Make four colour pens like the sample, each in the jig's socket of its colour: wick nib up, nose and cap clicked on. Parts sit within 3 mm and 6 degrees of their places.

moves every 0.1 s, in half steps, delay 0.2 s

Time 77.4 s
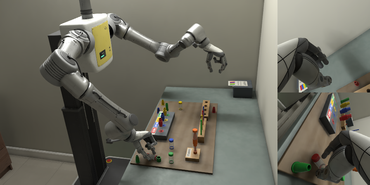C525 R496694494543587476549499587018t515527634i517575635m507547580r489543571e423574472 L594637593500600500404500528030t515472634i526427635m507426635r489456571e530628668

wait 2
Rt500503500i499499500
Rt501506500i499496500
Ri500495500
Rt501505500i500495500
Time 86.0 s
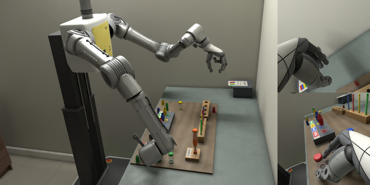C525 R490693505450565557576501565018t515527634i516576636m507546576r489544570e470589489 L594637593500600500404500528030t515472634i526427635m507426635r489456571e530628668

Rm500501502
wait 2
Rm500501501
R497492502
R497482502
R498466504
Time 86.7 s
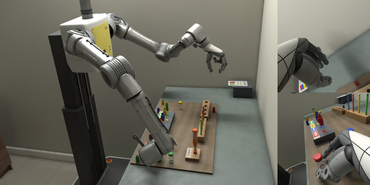C525 R490693505450565557576501565019t515526634i516576636m507547579r489544571e470588489 L594637593500600500404500528030t515472634i526427635m507426635r489456571e530628668

R498450504
R500448503
R500462503
R500478503
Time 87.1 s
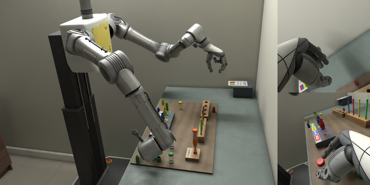C525 R490685505450565557576501565019t515526634i516576636m507547580r489544571e469579487 L594637593500600500404500528030t515472634i526427635m507426635r489456571e530628668

R498490501
hold
hold
hold
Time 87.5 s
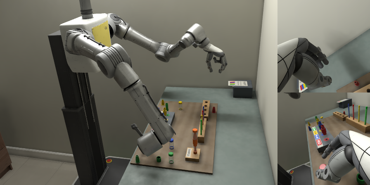C525 R490681505450565557576501565019t515526634i516576636m507547580r489544571e469576487 L594637593500600500404500528030t515472634i526427635m507426635r489456571e530628668

Rt499496501i501506501m499500506
Rt497484502i500518502m498505525
Rt495472500i506529500m497529547
Rt495470498i506527498m499552546
Rt497479497i505518497m501551528
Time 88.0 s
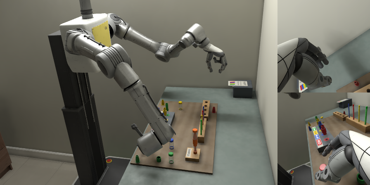C525 R490681505450565557576501565047t512511636i518595638m505553608r489544571e469576487 L594637593500600500404500528030t515472634i526427635m507426635r489456571e530628668

Ri505508498m502535507
Rm502519500
hold
Rm500505500
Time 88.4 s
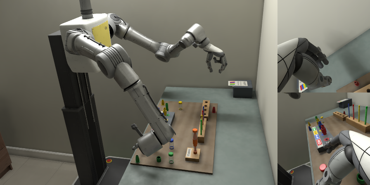C525 R490681505450565557576501565102t509491633i525610636m507608635r489544571e469576487 L594637593500600500404500528030t515472634i526427635m507426635r489456571e530628668

R498496504500502500500t501504501i500500499m500495500
R497492502497506500500t501508501i500497500m500490500
R498488501493512500500t502510500i500494499m500488500
R500484497488522504500t502510500i500495499m500489500
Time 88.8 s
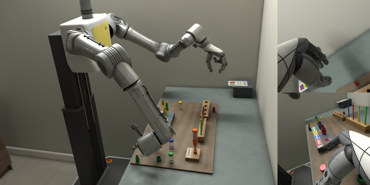C525 R490681505451565558577501564096t509494634i525606637m507606635r489544571e468575486 L594637593500600500404500528030t515472634i526427635m507426635r489456571e530628668

R504482495484528505500t502509500i500496498m500489500
R504484492482532503500t502510500i500495499m500489500
R504486492482532503500t502510500i500493500m500489500
R506488491481532504500t502510500i500491500m500489500
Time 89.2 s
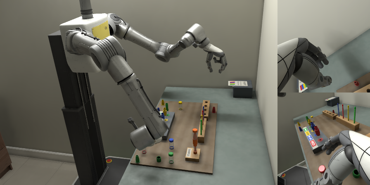C525 R491678504461570559588510546072t511507634i525599635m507592635r489544571e463565484 L594637593500600500404500528030t515472634i526427635m507426635r489456571e530628668

R506490491481532504500t502510500i500490500m500489500e458464486
R507492492481532504500t502510500i500489500m500495500e459468488
R507492492482532503500i500489500m500496500e463474490
R507492492482532503500t500502500i500495500e468474494
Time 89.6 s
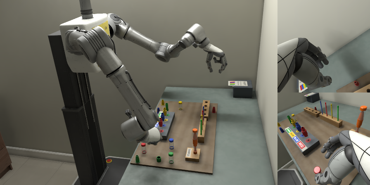C525 R493677501473578557596518521047t514520634i525587636m507579635r489544571e454556481 L594637593500600500404500528030t515472634i526427635m507426635r489456571e530628668

R507494492481532504500t500502500i500495500e472476496
R507494492481530504500t500501500i500499500m500499500e476476498
R507494492481532504500t500506499i500496499m500497499r500500498e479482498
R507496492481532504500t500501500i500498500m500501500r500500501e484486499
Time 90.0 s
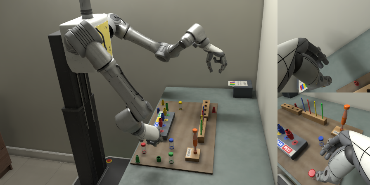C525 R495676499484584551597522495039t514523634i525579636m507577635r489544571e446551479 L594637593500600500404500528030t515472634i526427635m507426635r489456571e530628668

R508496494482532503500t500499500r500500501
R507500492481530501500m500502501r500500501
R506500495486524501500
R505498496487524502500
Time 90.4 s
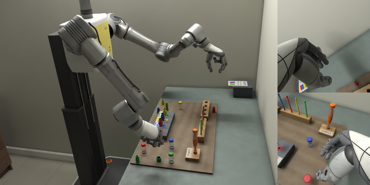C525 R498677496493590542592522468038t514524634i525578636m507578635r489544572e443547479 L594637593500600500404500528030t515472634i526427635m507426635r489456571e530628668

R506498495482528503500e506504501
R508500494481530504500e490514493
R505500494482532506500e485526489
R508500494482532503500e486534488
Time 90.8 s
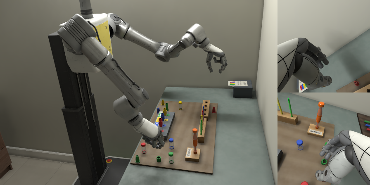C525 R500677494499595532583519447038t514524634i525578636m507578636r489544571e442548479 L594637593500600500404500528030t515472634i526427635m507426635r489456571e530628668

R508502494482532503500e492538489
R508504494481532504500e504540492
R509506496481532504500e523534498
R509506496481532504500e544526505
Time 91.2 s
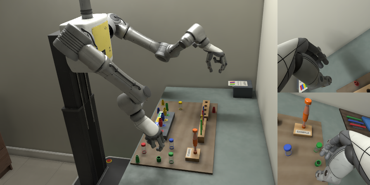C525 R502678491502598518566513426038t514524634i525578636m507578636r489544571e439555476 L594637593500600500404500528030t515472634i526427635m507426635r489456571e530628668

R509512496481530504500e558524512
R506520498482528503500
R503528500487522502500
R501534502
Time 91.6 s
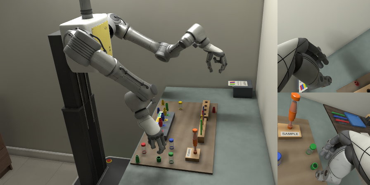C525 R504681489502600505547503412038t514524634i525577636m507578636r489544571e448561478 L594637593500600500404500528030t515472634i526427635m507426635r489456571e530628668

R498530501
R497514502
R498502504
hold
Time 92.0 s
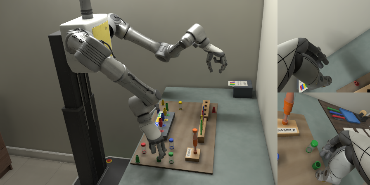C525 R504688489501600502543501410038t514524634i525577636m507578636r489544571e453566479 L594637593500600500404500528030t515472634i526427635m507426635r489456571e530628668

hold
R502512499t500502501i500497500m500497500
R503528498t501504501i500495500m500494500
R500530500t501505500i500495500
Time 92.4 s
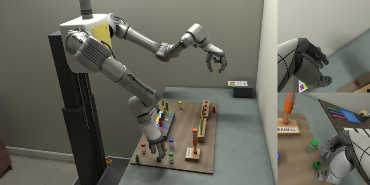C525 R504689489501600502543501410037t514524634i525577636m507577636r489544571e454567479 L594637593500600500404500528030t515472634i526427635m507426635r489456571e530628668

R498522501t501506500i500495500m500494500
R497512502t501506500i500495500m500494500
R498502504i500495500m500494500
Rt501505500i500494500m500494500
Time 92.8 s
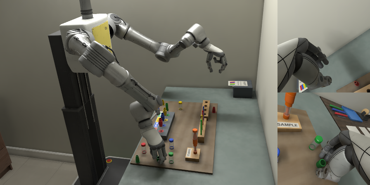C525 R505694489501600502543501410023t515531635i525570636m507569636r489544571e456572480 L594637593500600500404500528030t515472634i526427635m507426635r489456571e530628668

Rt501505500i500494500m500494500
Rt501505500i500494500m500494500
Rt500503499i500498499m500498499
Rt501507498i500497499m500498498r500500499
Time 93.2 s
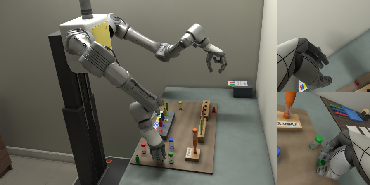C525 R505694489501600502543501410014t516534635i525564636m507563636r489544571e456572480 L594637593500600500404500528030t515472634i526427635m507426635r489456571e530628668

Rt501512496i499496498m500496497r500500497
Rt501512496r500500497
Rt501511497i499494498m500494498r500500497
Rt501510497i499493498r500500497
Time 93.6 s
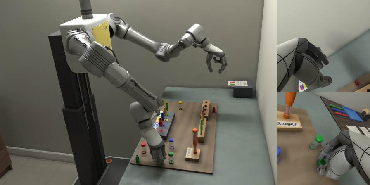C525 R505694489501600502543501410012t516536634i526565636m507563635r489544569e456572480 L594637593500600500404500528030t515472634i526427635m507426635r489456571e530628668

Rt501510498r500500497
hold
Rt501511497r500501497
R498494501
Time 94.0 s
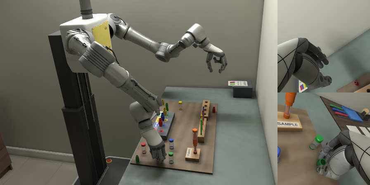C525 R505694489501600502543501410012t516535635i526564636m507563636r489544566e456572480 L594637593500600500404500528030t515472634i526427635m507426635r489456571e530628668

R500480503
R500462507500496500500t501511497r500501497
R502438523500486500500e490454500
R507420544500476500500
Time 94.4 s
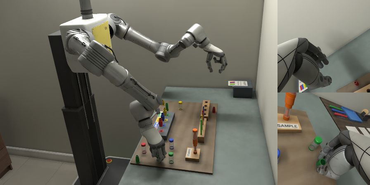C525 R505690489501600502544501410012t516536634i526564636m507563636r489545563e454569479 L594637593500600500404500528030t515472634i526427635m507426635r489456571e530628668

R513420565500472500500t501511497r500501499
R516430580498470501500
R520440592498468501500
R522450598500468500500e538474522
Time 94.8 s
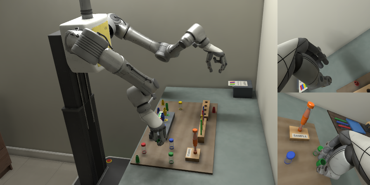C525 R508674502501600502561501421012t516536634i526564636m507563636r489546560e453557480 L594637593500600500404500528030t515472634i526427635m507426635r489456571e530628668

R521458601500466500500e545478524
R521464603500466500500e550482528
R519468605502466499500e554486533
R522472605502466499500
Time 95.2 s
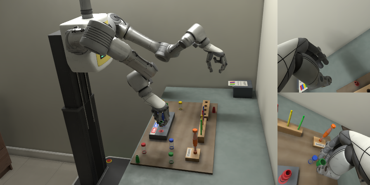C525 R513665523501600501579500439012t516536634i526564636m507563636r489546560e462552485 L594637593500600500404500528030t515472634i526427635m507426635r489456571e530628668

R523480607500466500500
R523486607500466500500
R522492608500468500500e570502555
R522498608502468499500e570504562
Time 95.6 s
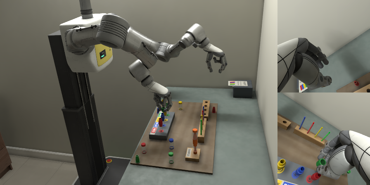C525 R518660546500600501592500462012t516536634i526564636m507563636r489546560e475551494 L594637593500600500404500528030t515472634i526427635m507426635r489456571e530628668

R522508605502470499500
R520518595500474500500
R512524568500482500500
R507522540502488499500
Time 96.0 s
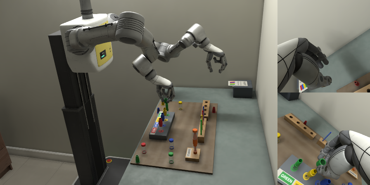C525 R523662569500600501599500483012t516536634i526564636m507563636r489546560e490554508 L594637593500600500404500528030t515472634i526427635m507426635r489456571e530628668

R502512516
hold
hold
hold
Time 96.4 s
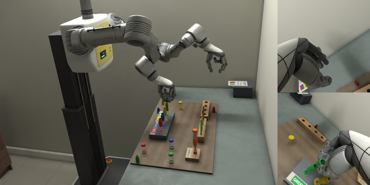C525 R524665574500600501599500489012t516536634i526564636m507563636r489546560e494557512 L594637593500600500404500528030t515472634i526427635m507426635r489456571e530628668

R497500502
R496502505
R496504508
R495504511
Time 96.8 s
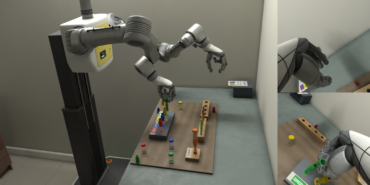C525 R524666574500600501599500489012t516536634i526564636m507563636r489546560e494558512 L594637593500600500404500528030t515472634i526427635m507426635r489456571e530628668

R496506508
R496508505
R497510502
R497510500
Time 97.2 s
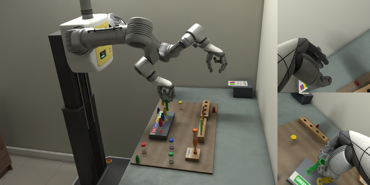C525 R523667576500600501599500489012t516536634i526564636m507563636r489546560e495560513 L594637593500600500404500528030t515472634i526427635m507426635r489456571e530628668

R497510500
R498510501
R498510501
R498510501
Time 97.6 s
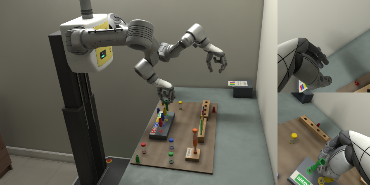C525 R523670576500600501599500488012t516536634i526564636m507563636r489546560e495562513 L594637593500600500404500528030t515472634i526427635m507426635r489456571e530628668

R498508501
R498508501
R497510502
R497510502
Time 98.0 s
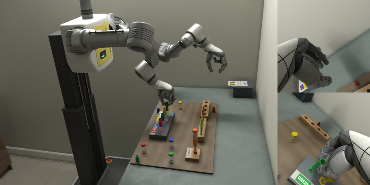C525 R523672576500600501599500488012t516536634i526564636m507563636r489546560e496564513 L594637593500600500404500528030t515472634i526427635m507426635r489456571e530628668

R498510501
R498510501
R498510501
R498508501
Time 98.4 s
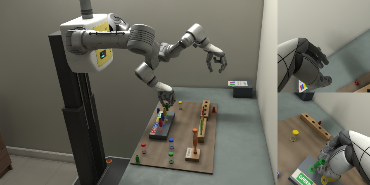C525 R523675576500600501599500489012t516536634i526564636m507563636r489546560e496566513 L594637593500600500404500528030t515472634i526427635m507426635r489456571e530628668

R498506501
hold
hold
Rt502510497m499496498
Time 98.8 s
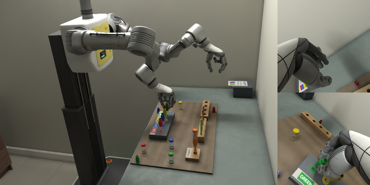C525 R523677576500600501599500488012t516536634i526564636m507563636r489546560e496568513 L594637593500600500404500528030t515472634i526427635m507426635r489456571e530628668

R498500501t501505499i499497499m500498499
Rt500499500i500501500m501500500
Rm500501500
Ri500501500m500501500
Rt500500499i500501500m500501500
R497490502t500498500i500502500m500502500
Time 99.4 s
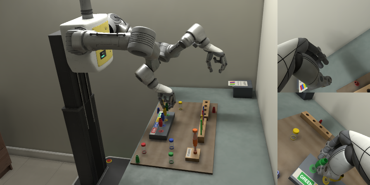C525 R523677576500600501599500488015t516534635i526565636m507564636r489546560e496568513 L594637593500600500404500528030t515472634i526427635m507426635r489456571e530628668

R497480502t499494500i500506500m500507500r500499502
R498468501t499493500i500508500m500510500r500498505
R497460500t499496500i500506500m500507500r500499506
R497464500r500499506e496464501
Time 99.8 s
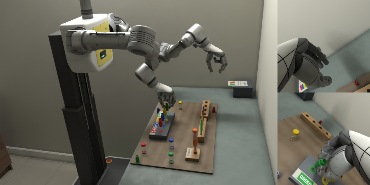C525 R523674576501600501599500488023t515530634i526570636m507569636r489546561e496565513 L594637593500600500404500528030t515472634i526427635m507426635r489456571e530628668

R497476502r500499506
hold
R498496501
Rr500500501
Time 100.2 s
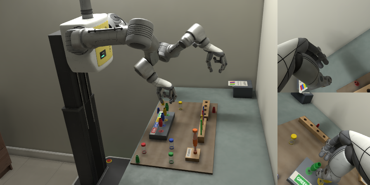C525 R523668576501600502599500489031t515527634i526574636m507574636r489544570e495560513 L594637593500600500404500528030t515472634i526427635m507426635r489456571e530628668

hold
hold
Rt499496501i499505501m499496497
Rt498485502i497518502m498482484
Rt496472501i496530501m499473464
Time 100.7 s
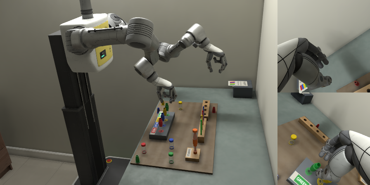C525 R523668576500600501599500488031t515527635i526574636m507574636r489544571e495559513 L594637593500600500404500528030t515472634i526427635m507426635r489456571e530628668

Rt495469498i493530498m500481459
Rt497478496i494519496m501492464
Ri495508497m501498483
Rm501499493
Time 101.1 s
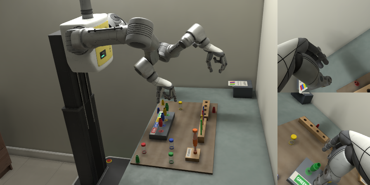C525 R523668576500600501599500488064t510497635i520607636m506547594r489544571e495559513 L594637593500600500404500528030t515472634i526427635m507426635r489456571e530628668

Rt500498500m500500497
R500498500t501504501i499500500m500501497
R505498496t501508501i499497500
R511496495t502511501i500494500
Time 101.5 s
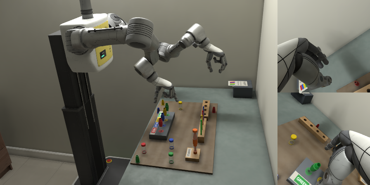C525 R523668576500600501599500489071t509490633i517608635m507546581r489544571e495559513 L594637593500600500404500528030t515472634i526427635m507426635r489456571e530628668

R517494493500502500500t502511500i500491500
R520492490t501510500i500490500
R528490484500504500500t502510500i500490500
R537488480500506500500t502510500i500490500
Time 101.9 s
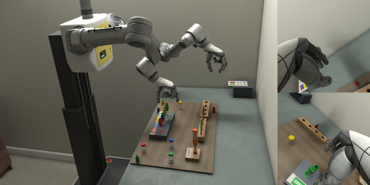C525 R526667574500600502599500488054t511504634i516600636m507547580r489544571e494558512 L594637593500600500404500528030t515472634i526427635m507426635r489456571e530628668

R543488478500506500500t502510500i500490500
R545488477500504500500t502510500i500490500
R547488476499506498500t501509500i500489500
R547488476499506498500t501508500i500494500
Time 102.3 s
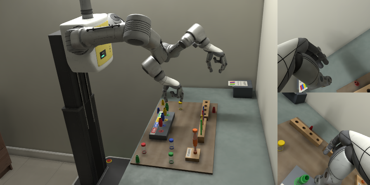C525 R535665569500600501599500484035t513516634i516587636m507547580r489544571e493555511 L594637593500600500404500528030t515472634i526427635m507426635r489456571e530628668

R547490476500506500500t501506500i500494499
R547490476500506500500t499499500i500495499e504492509
R547492476499506498500t500503499i501490498m500500498r500500498
R548492477499506498500t500501500i500499500m500500501r500500501
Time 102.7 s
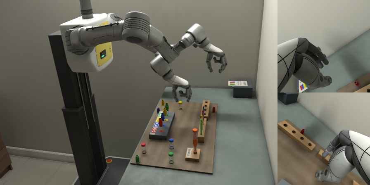C525 R546663564500600501598500479021t514525634i516578635m507547580r489544571e492552512 L594637593500600500404500528030t515472634i526427635m507426635r489456571e530628668

R545494477500506500500t500502500i500501500m500500501r500500501
R544496475500506500500t500505499i500498500m500500499r500500499
R542498477499506498500t500499500i500502500m500501500r500499500
R541500478499506498500t500503500i500498500m500500499r500500499
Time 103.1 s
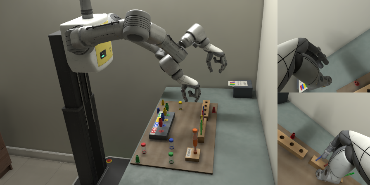C525 R557662558500600501597500475019t515526634i517575635m507547580r489544571e493552513 L594637593500600500404500528030t515472634i526427635m507426635r489456571e530628668

R533500484t499498501i499502501m500500501r500500501
R525500490500502500500
R519500491
R512502493499502498500
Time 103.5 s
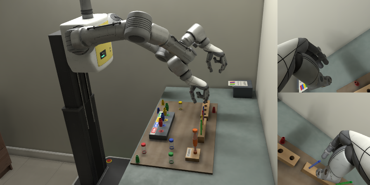C525 R566662554500600500596500472018t515527634i516575635m507547579r489543571e495554514 L594637593500600500404500528030t515472634i526427635m507426635r489456571e530628668

R505500496
hold
hold
hold
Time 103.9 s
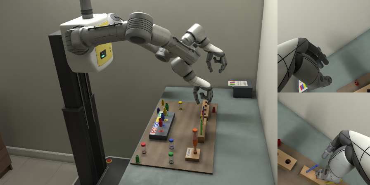C525 R569663552500600500596500471019t515526634i516575636m507547580r489543571e495555514 L594637593500600500404500528030t515472634i526427635m507426635r489456571e530628668

hold
R498512501t500503500i500497500
R497526502t501506500i500494500
R497534502t501506500i500494500
R498532501t501505500i501493500
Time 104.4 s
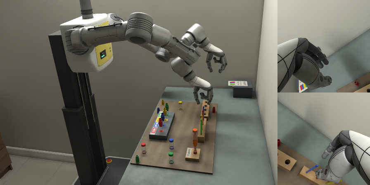C525 R568665552500600500596500471017t515527634i516574636m507547580r489543571e496557515 L594637593500600500404500528030t515472634i526427635m507426635r489456571e530628668

R497528502t501504500i501493500
R497518502t501504500i501493500
Rt501504500i501493500
Rt501504500i501493500
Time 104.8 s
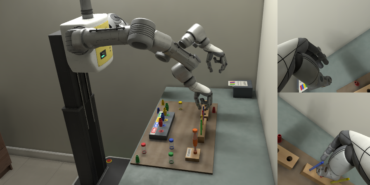C525 R568672552500600500596500471006t516534634i517565636m507547580r489543571e497562516 L594637593500600500404500528030t515472634i526427635m507426635r489456571e530628668

R498498501t501504500i501493500
Rt501505500i500495499
Rt500502499
Rm500500499r500500499
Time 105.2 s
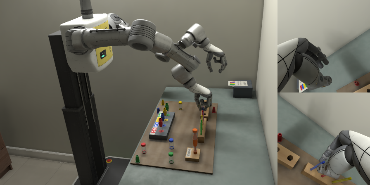C525 R569672552500600500596500471000t516538635i518559637m507547580r489543571e497562516 L594637593500600500404500528030t515472634i526427635m507426635r489456571e530628668

Rr500500498
Rm500500498
hold
hold
R496486501
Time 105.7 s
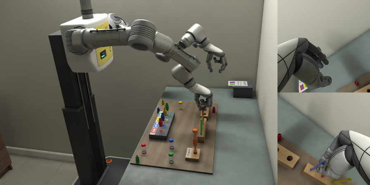C525 R569672552500600500596500471000t516536634i518556636m507547578r489543569e497562516 L594637593500600500404500528030t515472634i526427635m507426635r489456571e530628668

R496470501e501482504
R497458502
R495450504
R486444501500494500500
